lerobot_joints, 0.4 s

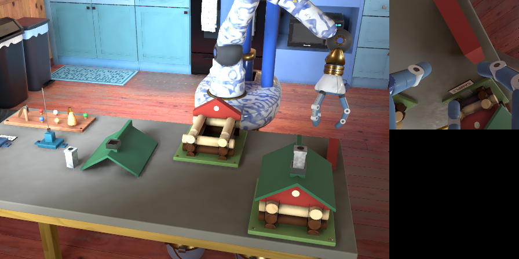R joints -26 29 39 104 -44 57 65, 385 355 125, 31 -7 -95, 88 39 26, 68, tips 0 -42 147, 36 21 146, -36 21 146. Torso joints 477. Base. Camera 1688 223 710, -88 -19 -44, -21 98 0
{"j1.pos": -26.3, "j2.pos": 28.5, "j3.pos": 39.0, "j4.pos": 103.9, "j5.pos": -44.2, "j6.pos": 56.5, "j7.pos": 64.9, "grip.pos": 48, "thumb_x.pos": 0.0, "thumb_y.pos": -42.0, "thumb_z.pos": 146.8, "index_x.pos": 36.1, "index_y.pos": 20.9, "index_z.pos": 146.3, "middle_x.pos": -36.4, "middle_y.pos": 20.7, "middle_z.pos": 146.5, "t1.pos": 477.2, "forward.pos": 0.0, "left.pos": 0.0, "turn_left.pos": 0.0}

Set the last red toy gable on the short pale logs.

{"j1.pos": -31.2, "j2.pos": 33.1, "j3.pos": 36.5, "j4.pos": 101.0, "j5.pos": -49.6, "j6.pos": 54.8, "j7.pos": 68.8, "grip.pos": 48, "thumb_x.pos": 0.0, "thumb_y.pos": -42.2, "thumb_z.pos": 146.8, "index_x.pos": 35.9, "index_y.pos": 20.8, "index_z.pos": 146.3, "middle_x.pos": -36.7, "middle_y.pos": 20.8, "middle_z.pos": 146.5, "t1.pos": 477.2, "forward.pos": 0.0, "left.pos": 0.1, "turn_left.pos": 0.0}
